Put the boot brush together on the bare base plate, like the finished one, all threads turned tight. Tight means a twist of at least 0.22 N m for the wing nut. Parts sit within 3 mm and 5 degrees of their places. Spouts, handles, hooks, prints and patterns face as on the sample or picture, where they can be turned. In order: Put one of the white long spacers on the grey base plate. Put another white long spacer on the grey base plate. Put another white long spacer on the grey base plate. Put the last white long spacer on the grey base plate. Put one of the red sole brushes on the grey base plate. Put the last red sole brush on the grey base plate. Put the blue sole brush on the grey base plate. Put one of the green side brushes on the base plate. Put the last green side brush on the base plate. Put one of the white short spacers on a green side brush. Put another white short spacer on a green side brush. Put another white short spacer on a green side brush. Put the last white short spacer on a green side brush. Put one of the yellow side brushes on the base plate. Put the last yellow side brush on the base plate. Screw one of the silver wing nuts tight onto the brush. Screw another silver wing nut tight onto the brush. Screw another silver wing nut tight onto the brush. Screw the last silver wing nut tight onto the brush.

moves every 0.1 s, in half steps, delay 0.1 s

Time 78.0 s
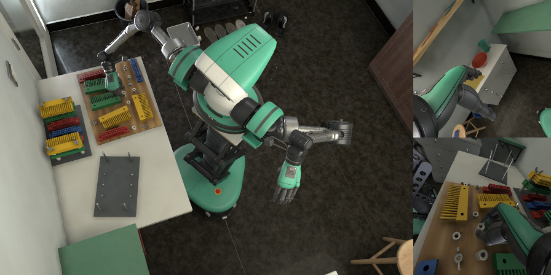C565 R417929508534594498495499400003t515535624i516563625m506544571r490540563l479539557e456828542 L587822346500600500520500598096t515512623i521394624m504394625r487393622l472396602e655822402

R502458490i501490497m500500497r500500497l501500498
R507456472500498500500m500500497r500500497l500500498
R512460446500496500500
R515464421498494499500m500500497r500501497l500500498
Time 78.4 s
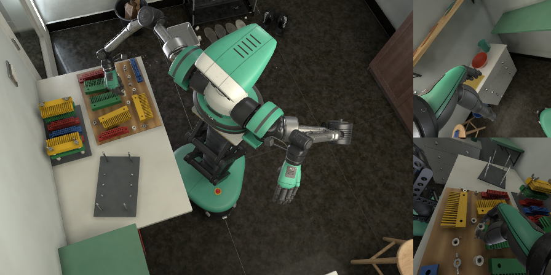C565 R418921503534594498496499400003t515535624i516563625m506544568r491540560l479539554e460824544 L587822346500600500520500598096t515512623i521394624m504394625r487393622l472396602e655822402

R517466404498492499500
R518466396498492499500m500500497l500501498
R520466392500492500500m500500497r499501498
R520464392500492500500
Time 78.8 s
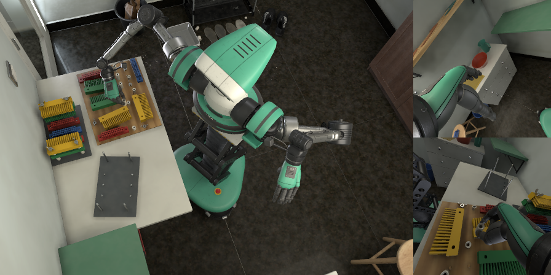C565 R421914482534594500502499400003t515535624i515563625m506544564r490541557l479540552e458823543 L587822346500600500520500598096t515512623i521394624m504394625r487393622l472396602e655822402

R520464392500492500500
R520464392498492499500m500501499r500502499l500501499
R520466392498492499500
R521464395498492499500
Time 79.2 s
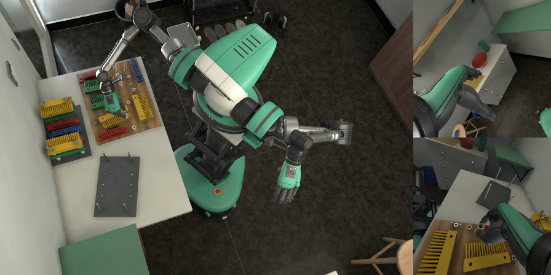C565 R425906460534594502508499400004t515535624i515563625m506545563r490543556l478541551e452825539 L587822346500600500520500598096t515512623i521394624m504394625r487393622l472396602e655822402

R522464393498492499500
R520464392500492500500
R520464392500492500500
R519464394497492501500
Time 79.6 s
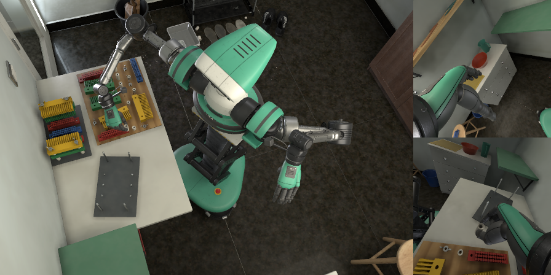C565 R429899439534594505514500401004t515535624i515563625m506545562r490543556l478541551e443829529 L587822346500600500520500598096t515512623i521394624m504394625r487393622l472396602e655822402

R520466397497492501500
R519466398500492500500
R517472413500494500500
R513478431500496500500e473506445
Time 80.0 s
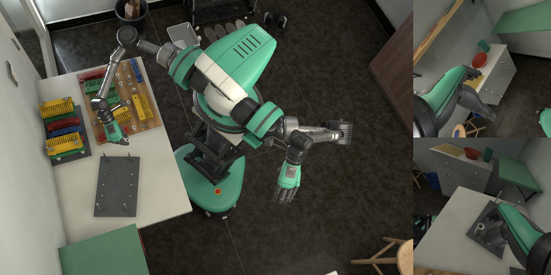C565 R433893418534594507520500402004t515535624i515563625m506545562r490543556l478541551e434834516 L587822346500600500520500598096t515512623i521394624m504394625r487393622l472396602e655822402

R510496456
R505512476497498501500
R503520493
hold
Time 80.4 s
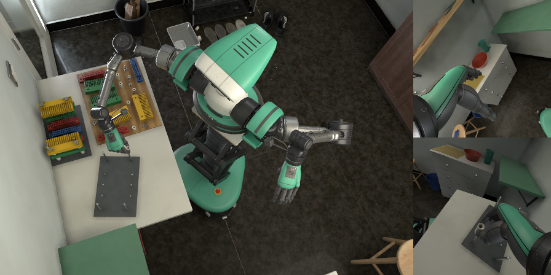C565 R434894412533594506522499402004t515535624i515563625m506545562r490543556l478541551e432835510 L587822346500600500520500598096t515512623i521394624m504394625r487393622l472396602e655822402

R500502500
hold
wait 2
R494504504502500501500
R491510505
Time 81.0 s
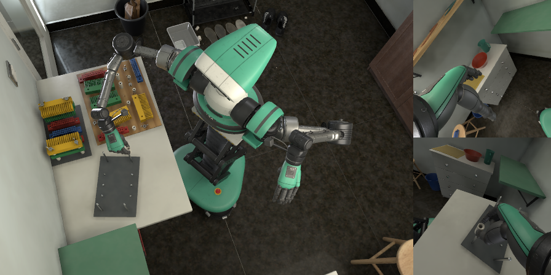C565 R434894412533594506521499402004t515535624i515563625m506545562r490543556l478541551e432835510 L587822346500600500520500598096t515512623i521394624m504394625r487393622l472396602e655822402

R492514503
R497516501
R499516502
R500518500
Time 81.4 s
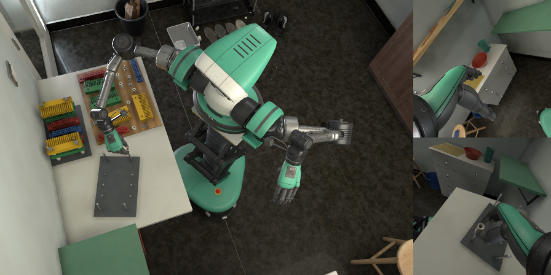C565 R433897412533594507522500402004t515535624i515563625m506545562r490543556l478541551e432836510 L587822346500600500520500598096t515512623i521394624m504394625r487393622l472396602e655822402

R500526500
R500536500
R499550502
R500562500
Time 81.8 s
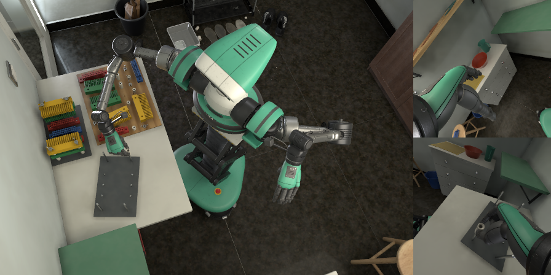C565 R433903412533594507522500402004t515535624i515563625m506545562r490543556l478541551e431838509 L587822346500600500520500598096t515512623i521394624m504394625r487393622l472396602e655822402

R500570500500502500500
R502570501
R502570501e496516480
R500566500
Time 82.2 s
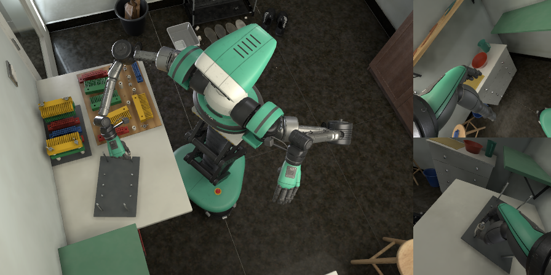C565 R433917412534594507521500402004t515535624i515563625m506545562r490543556l478541551e431842505 L587822346500600500520500598096t515512623i521394624m504394625r487393622l472396602e655822402

R500554500
R500540500
R500526500
R500518500
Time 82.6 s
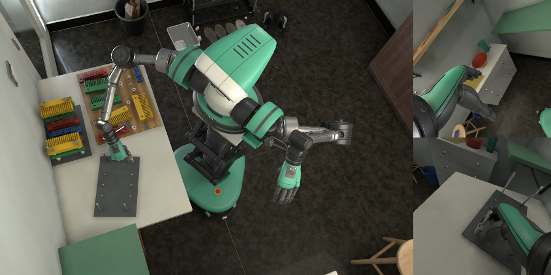C565 R433928412534594507521500402004t515535624i515563625m506545562r490543556l478541551e431845502 L587822346500600500520500598096t515512623i521394624m504394625r487393622l472396602e655822402

R500510500
R500504500
hold
hold
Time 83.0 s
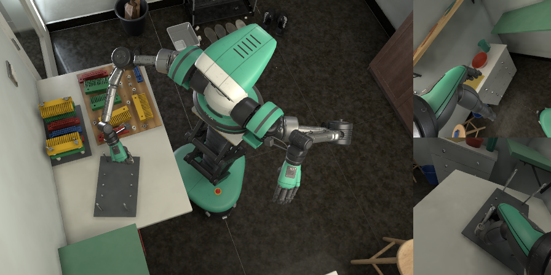C565 R433930412533594507521499402004t515535624i515563625m506545562r490543556l478541551e431846502 L587822346500600500520500598096t515512623i521394624m504394625r487393622l472396602e655822402

Rt501505499i501495499
Rt499500500i500500501
Rt500499500i500501500
Rt500499500i500502500
Rt500498499i500502499
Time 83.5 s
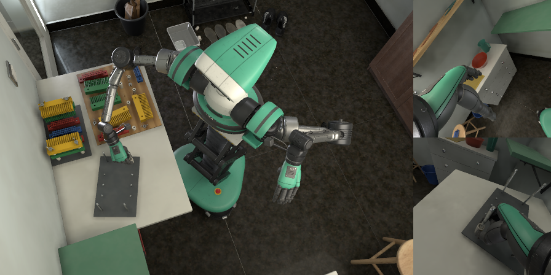C565 R432930412533594507521500402006t515533625i516564626m506545562r490543556l478541551e431846502 L587822346500600500520500598096t515512623i521394624m504394625r487393622l472396602e655822402

Rt500497500i500503500
Rt500492500i500506500m500499504r500498504l500500502
Ri500504500m500499506r500499504l500499503
Ri499501500m500500507r500498507l501498506
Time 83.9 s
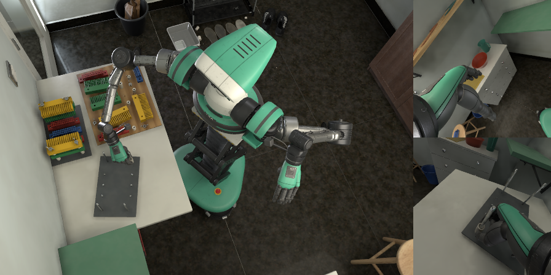C565 R433930412533594507521500402013t515528624i516569625m506544565r490542558l478541552e431846502 L587822346500600500520500598096t515512623i521394624m504394625r487393622l472396602e655822402

Rt500498500m500500506
R500490500t500499500i500499500m500500505r500500503l500500503
R500472500m500499503r500500502l500500502
R500448500m500500502r500500502l500500502
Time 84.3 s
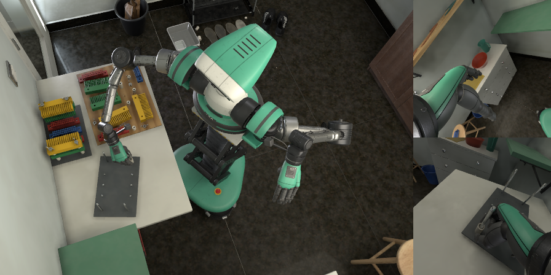C565 R433929412533594507521500402016t515525624i515569625m507544572r490541563l478540557e431845502 L587822346500600500520500598096t515512623i521394624m504394625r487393622l472396602e655822402

R500428500m500500502
R500414500r500500502
R500408500
R498410510
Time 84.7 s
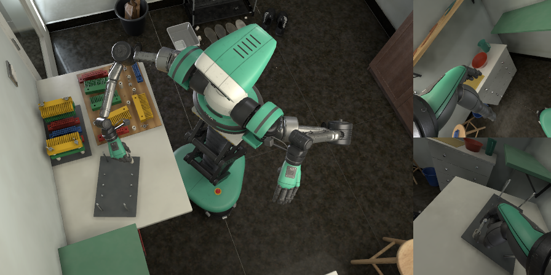C565 R433914412533594506521499402016t515525624i515569625m507543574r490541566l478540559e431840508 L587822346500600500520500598096t515512623i521394624m504394625r487393622l472396602e655822402

R495418524501504498500
R490438549501510498500
R486464573500514500500
R481488593500518500500
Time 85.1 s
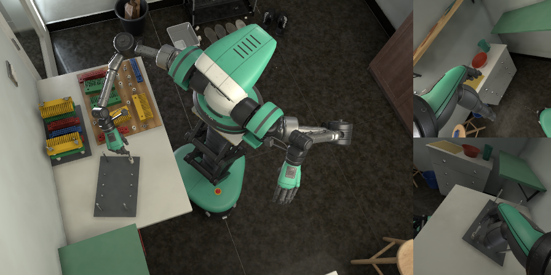C565 R431899419533594505516500401016t515525624i515569625m507543574r490541566l478540559e436834519 L587822346500600500520500598096t515512623i521394624m504394625r487393622l472396602e655822402

R478508603501520498500
R478520609501522498500
R478522609500522500500
R479522610500522500500e560476559
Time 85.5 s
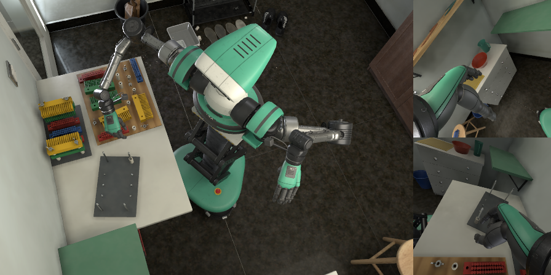C565 R427900440534594500501499400016t515525624i515569625m507543574r490541566l478540559e447827534 L587822346500600500520500598096t515512623i521394624m504394625r487393622l472396602e655822402

R479522610501522498500e559478552
R478522609501522498500e557482544
R477522611502522501500e554482536
R477524611502522501500e554488535
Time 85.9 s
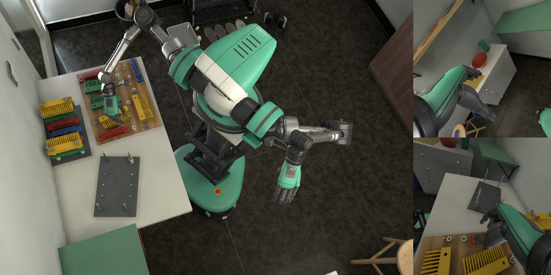C565 R423905462534594494485499401016t515525624i515569625m507543574r490541566l478540559e460822544 L587822346500600500520500598096t515512623i521394624m504394625r487393622l472396602e655822402

R477522611502522501500
R478520609500522500500
R479524610501520498500
R479522610501520498500
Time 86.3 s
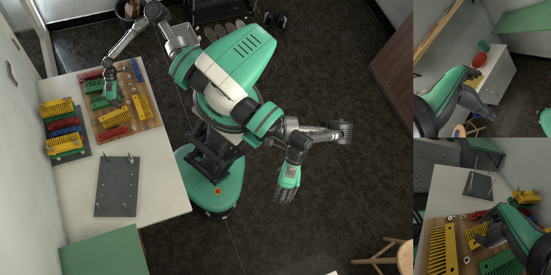C565 R419910485532594489469499405016t515525624i515569625m507543574r490541566l478540559e469822549 L587822346500600500520500598096t515512623i521394624m504394625r487393622l472396602e655822402

R478522609502522501500
R478520609502522501500e533516514
R478520607500522500500e532528513
R481520597500520500500e526534510
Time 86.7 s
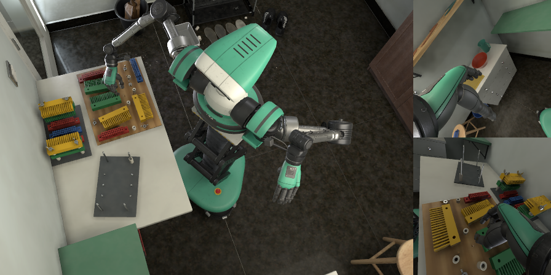C565 R414914507530594484455499411016t515525624i515569625m507543574r490541566l478540559e476825552 L587822346500600500520500598096t515512623i521394624m504394625r487393622l472396602e655823402

R484518581500516500500e521538508
R488522558503510499500
R494526532502506501500
R497524512
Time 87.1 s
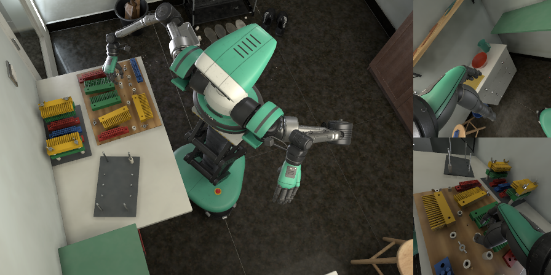C565 R411919522529594481446499416016t515525624i515569625m507543574r490541566l478540559e478831553 L587822347500600500520500598096t515512623i521394624m504394625r487393622l472396602e655822402

hold
hold
R500500500
hold
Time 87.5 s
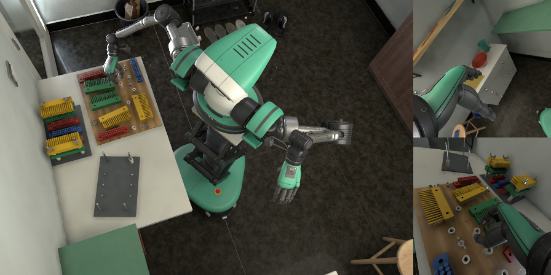C565 R411921523528594481446499416016t515525624i515569625m507543574r490541566l478540559e477832552 L587822346500600500520500598096t515512623i521394624m504394625r487393622l472396602e655822402

R500506500
R502516496e502522501
R502528496e502528501
R503532499e495528496
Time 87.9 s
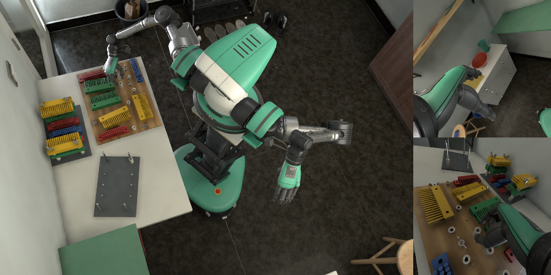C565 R412925522528594481446499416016t515525624i515569625m507543574r490541566l478540559e478836552 L587822346500600500520500598096t515512623i521394624m504394625r487393622l472396602e655822402

R502532501e495524496
R500524500500500500500e497522496
R499516497e497514496
Re496504498
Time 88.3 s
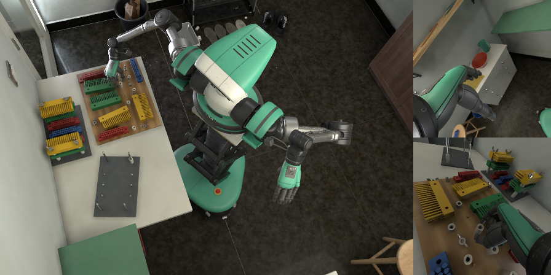C565 R412930522529594480446499416016t515525624i515569625m507543574r490541566l478540559e477840551 L587822346500600500520500598096t515512623i521394624m504394625r487393622l472396602e655823402

R500500500
hold
hold
Rt500505500i500495500
hold
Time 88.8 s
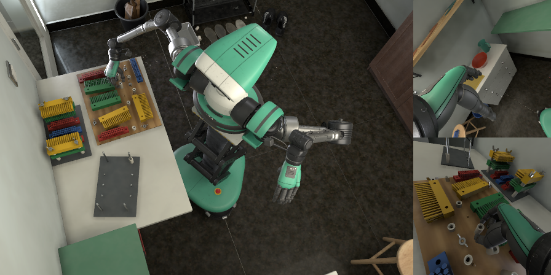C565 R412930522529594481446499416016t515525624i515569625m507543574r490541566l478540559e477840551 L587822346500600500520500598096t515512623i521394624m504394625r487393622l472396602e655822402

Rt500505500i500495500
Rt500504500i500495500
Rt500504500i500495500
Rt500504500i500495500
